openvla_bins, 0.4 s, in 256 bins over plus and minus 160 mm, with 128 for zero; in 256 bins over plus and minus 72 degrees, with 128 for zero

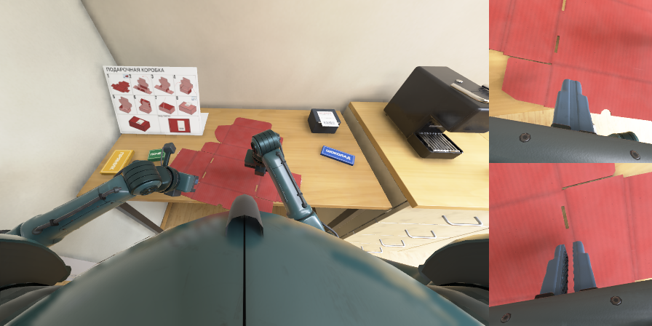R 62 35 624, 3 42 91, 96 23 -14, 8. L -172 61 556, 24 14 96, 95 20 -26, 0. Base. Head 0 52. Camera 1369, 0 -62 -79

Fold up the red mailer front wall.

127 136 159 120 129 129 149 153 168 115 131 125 127 0 128 128 128 128 128
